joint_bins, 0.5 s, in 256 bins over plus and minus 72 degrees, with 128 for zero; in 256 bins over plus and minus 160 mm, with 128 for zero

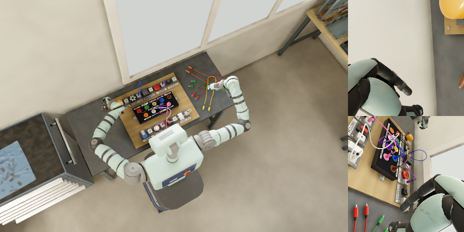R joints -13 75 47 104 140 -104 -27, 357 -502 1061, 23 -13 -97, 51 86 0, 11, tips 13 23 104, 13 55 105, 5 36 62. L joints 75 43 -70 85 51 -95 60, 649 217 931, 22 69 -69, -95 31 1, 10, tips 13 -24 104, 13 -56 105, 5 -36 62. Torso joints 244. Base. Camera -151 214 2694, 26 -22 -94, -48 -88 7

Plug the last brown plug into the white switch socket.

128 128 128 128 128 128 128 33 128 128 128 128 128 128 128 128 128 122 123 121 120 110 143 125 31 128 128 128 128 128 128 128 128 128 128 128 128 128
